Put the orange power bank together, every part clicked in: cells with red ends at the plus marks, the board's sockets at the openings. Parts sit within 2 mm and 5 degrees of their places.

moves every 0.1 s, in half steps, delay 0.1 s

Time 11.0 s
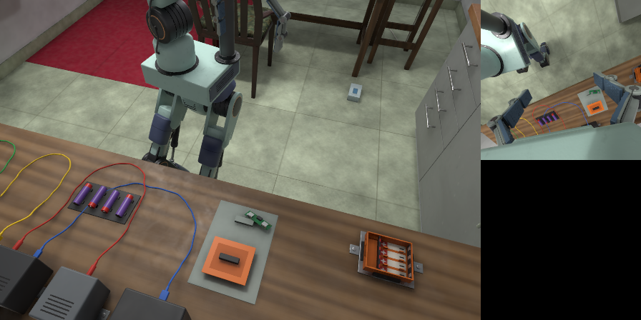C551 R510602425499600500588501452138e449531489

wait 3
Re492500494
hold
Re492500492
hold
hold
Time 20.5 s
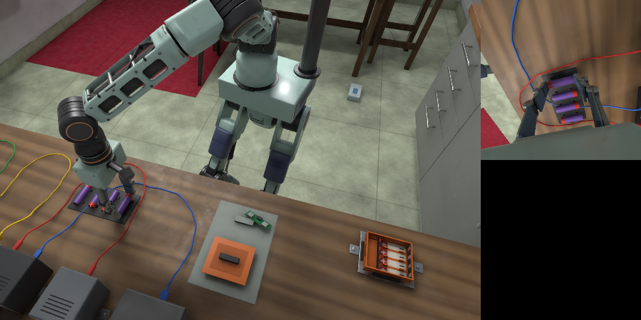C551 R429675360500600500472500404063e501568397

R589442486500464500500
R609456482502462499500
R621468481502464499500e570460537
R625476480502466499500e568466537
R625482480502470499500e561472539
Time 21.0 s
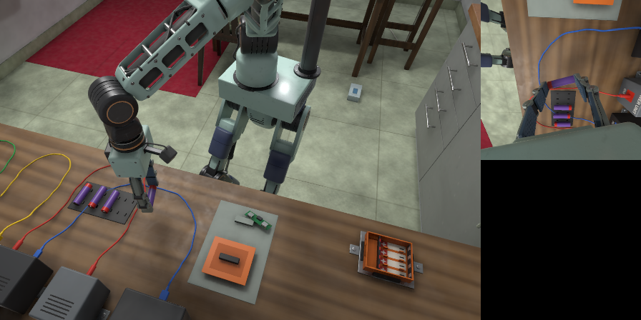C551 R454660356500600500503500400063e517554407

R627484480499470498500e554474539
R627486480499470498500
R625488480501470498500
R627492480501470498500
R627494480499470498500
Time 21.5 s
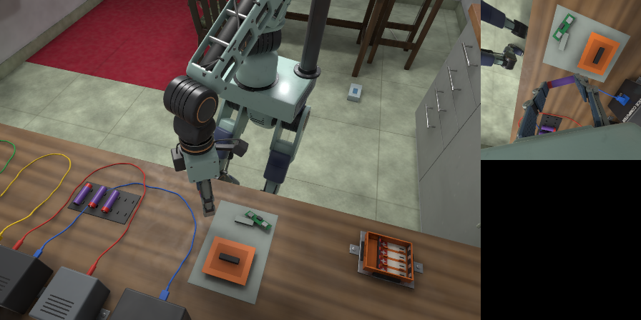C551 R488656351500600500531500405063e532548417

R623494481500470500500
R625496480500472500500e542502516
R627498480499472498500e542506511
R630500481499470498500
R627500480499470498500
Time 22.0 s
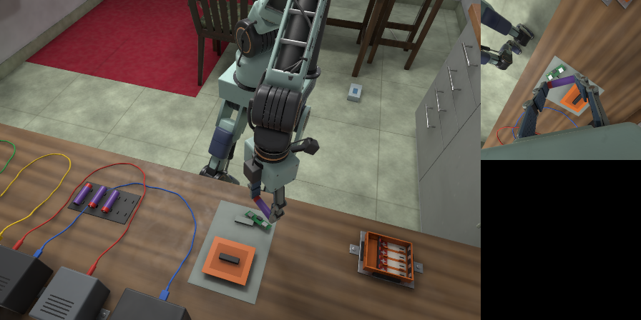C551 R522654345500600500556500417063e543547423

R625502480499472498500
R625504480499472498500
R627506480500470500500
R625508480500470500500e548534487
R625512480499470498500
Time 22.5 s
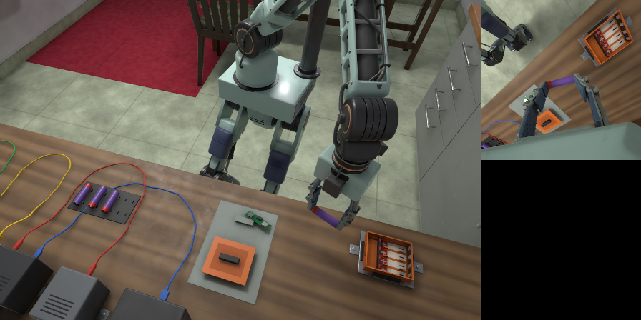C551 R556655340499600500577501436063e553552421

R625516480499468498500
R621520479498468499500
R611526482499468498500
R595532484499472498500
R559536490499482498500
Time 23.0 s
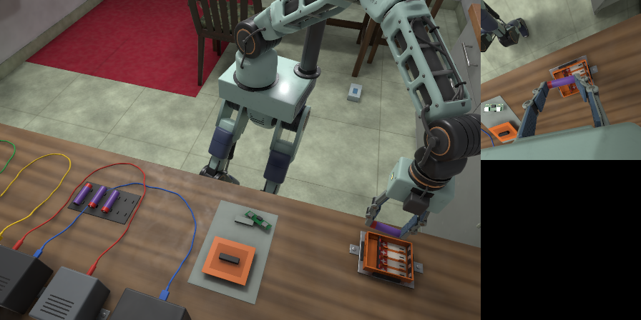C551 R590660335499600501592501461063e565565415

R529536494498490499500
R508522498
R499506498499500498500
hold
hold
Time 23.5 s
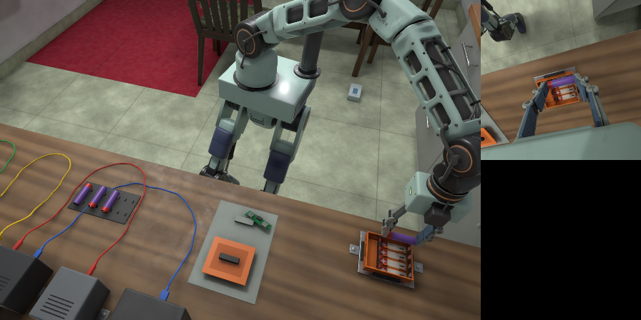C551 R598667333500600500595500470063e569571412

R497508497
R495516495
R495518495
R497514497
R499512498
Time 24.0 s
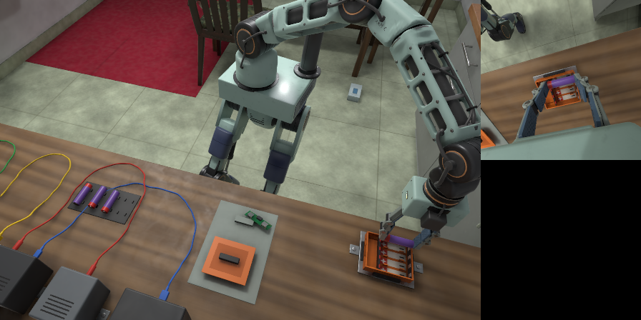C551 R597670332500600500595500470063e568572411

R500514500
R500512500
R500510500
hold
hold
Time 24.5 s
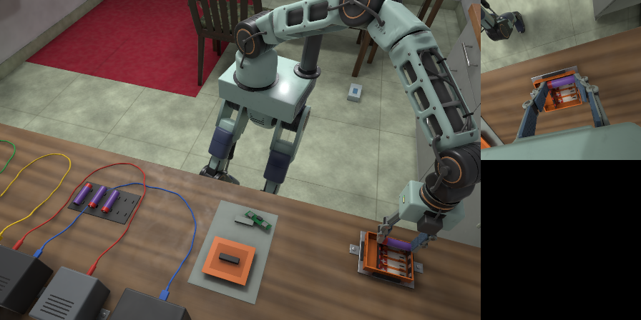C551 R597673332500600500595500470063e569573410

hold
R500500500500500500510
R500500500500500500508
hold
hold
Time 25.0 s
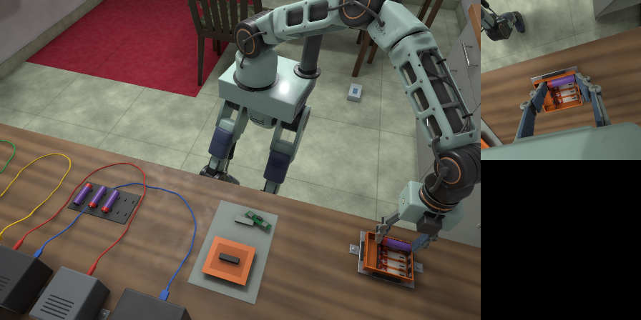C551 R597673332500600500595500470072e569573410

R500496500
R499488498
R499486496
R499490496
hold
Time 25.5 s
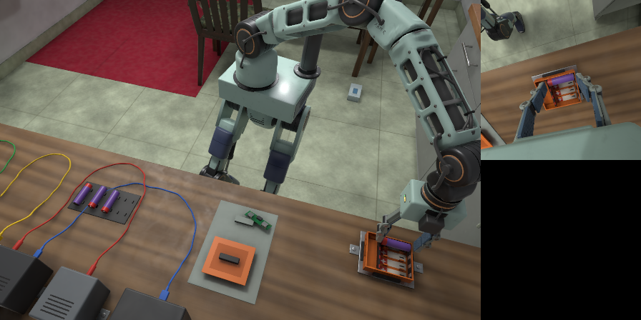C551 R597671331500600500595500470072e569573410

hold
R500500500500500500470
hold
hold
hold
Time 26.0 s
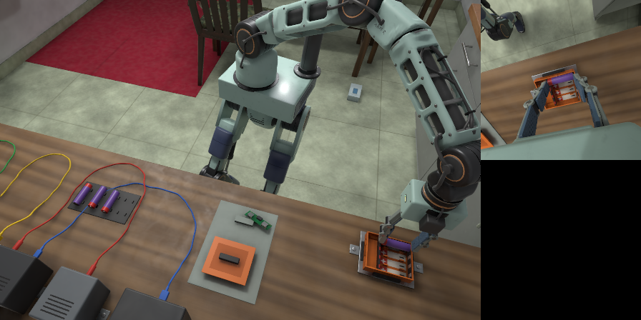C551 R597671331500600500595500470054e568573410

hold
hold
Re507504504
R500508500
R501518502
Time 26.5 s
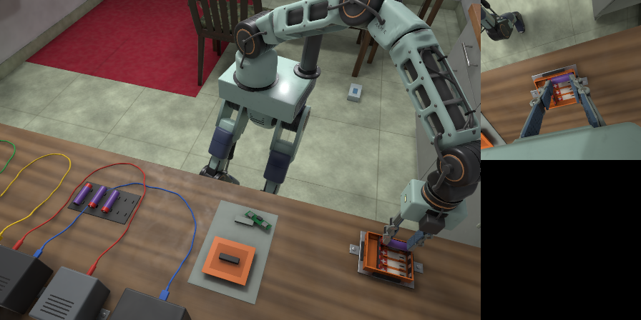C551 R597671331500600500595500470042e569573411

R500522500
R500522500
R500522500
hold
hold
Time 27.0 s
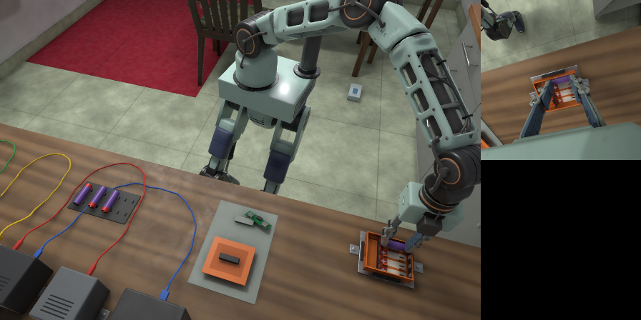C551 R597673331500600500595500470042e570575410

R500496500
R494478502500496500500
R468456505500482500500
R435448512500470500539
R405456516500464500500
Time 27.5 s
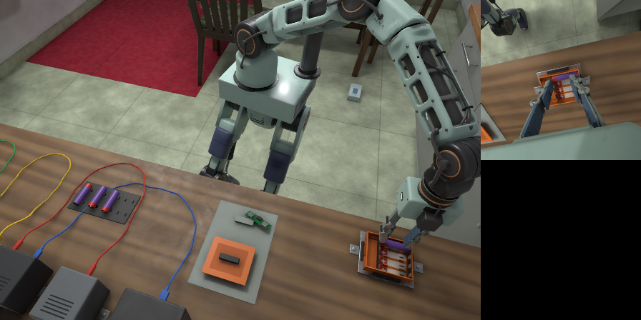C551 R592667332500600500598500479042e568571411

R387468519500464500500
R384478522500468500500
R380484523500470500500
R379488521501470502500e447460517
R379488519501470502500e450466516
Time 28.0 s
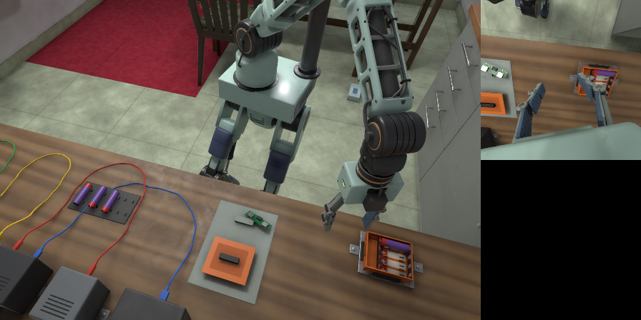C551 R562660338501600499600499510081e551554417

R379490521501470502500
R377492521501472502500
R378494523501472502500
R379496521501472502500
R377498521501472502500
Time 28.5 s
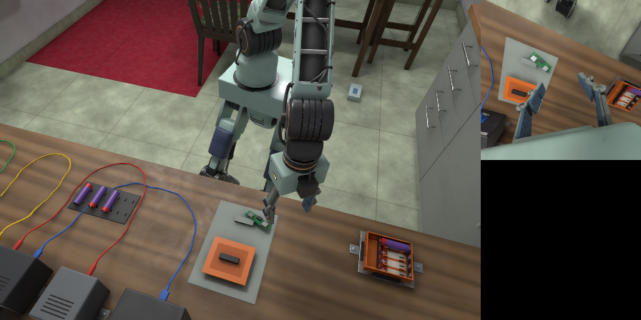C551 R529658344501600499593500536081e536546421

R377500521501474502500
R379498521501474502500e459494501
R379500521501474502500e460498498
R379502521501472502500e457502495
R375502522501472502500
